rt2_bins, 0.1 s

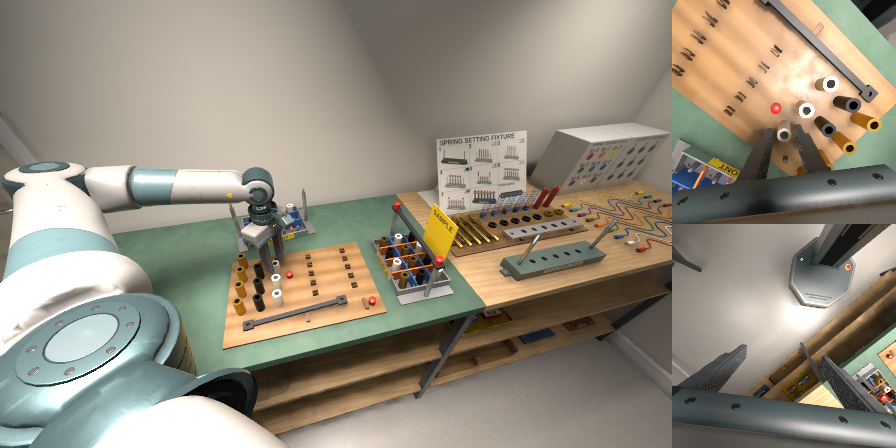R 444 -275 329, 0 0 -100, 0 100 0, 128. L 405 490 59, 0 0 -100, -99 -17 0, 38. Base. Head 37 39. Camera 122 52 604, 62 47 -63, 60 -80 0

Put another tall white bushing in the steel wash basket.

0 128 128 128 128 128 128 0 128 128 128 128 128 128 225 128 128 128 128 128
